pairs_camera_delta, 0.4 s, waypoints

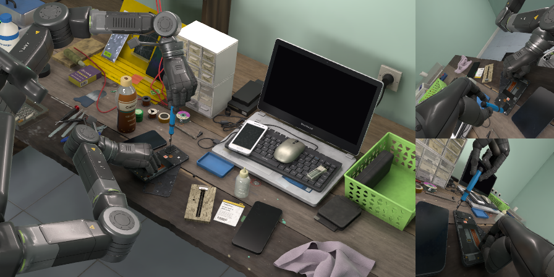R -154 88 1851, 34 64 69, 93 -35 -13, 0, tips 21 44 80, 19 39 120, 6 43 74, -10 40 66, -22 38 60. L -91 -83 1866, -7 78 63, -40 -60 69, 2, tips 18 -34 124, 16 -57 125, 7 -45 62, -10 -43 56, -22 -42 51. Camera 1264, 7 -77 -63

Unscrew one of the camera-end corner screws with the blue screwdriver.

R: position x=+0 y=+1 z=+0 rotation rx=-0.1 ry=+0.0 rz=+0.0 thumb thumb_x=+0 thumb_y=+0 thumb_z=+0 index index_x=+0 index_y=+1 index_z=+1 middle middle_x=+0 middle_y=+0 middle_z=+0 ring ring_x=+0 ring_y=+0 ring_z=+0 little little_x=+0 little_y=+0 little_z=+1 | L: position x=+4 y=-1 z=+5 rotation rx=+0.4 ry=+0.0 rz=+0.0 grip=-2 thumb thumb_x=+1 thumb_y=-24 thumb_z=-9 index index_x=+4 index_y=+23 index_z=-10 middle middle_x=+0 middle_y=+1 middle_z=+1 ring ring_x=+0 ring_y=+0 ring_z=+0 little little_x=+0 little_y=+0 little_z=+0
